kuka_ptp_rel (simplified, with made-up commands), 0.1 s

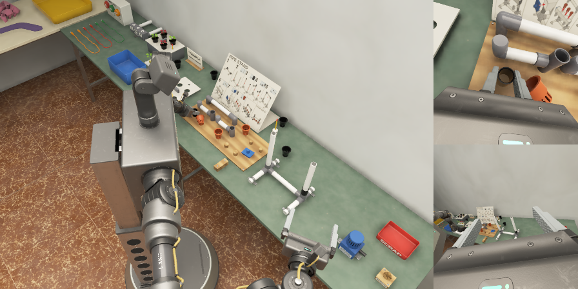R joints 48 97 -36 106 -11 49 -81, 479 -429 1411, 51 85 -11, 85 -52 -7, 110. L joints 18 74 -116 84 52 -34 -69, 251 683 799, 63 40 -67, 54 -84 0, 32. Torso joints 868. Base. Camera 149 -856 2294, 10 64 -76, 99 -15 0

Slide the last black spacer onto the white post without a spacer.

R: PTP_REL {A1 -0.01, A2 0.01, A3 -0.06, A4 -0.03, A5 0.06, A6 0.03, A7 -0.01}
L: PTP_REL {A1 0.70, A2 1.85, A3 0.19, A4 2.70, A5 0.01, A6 -0.03, A7 -1.45}
L: GRIP(26.0)
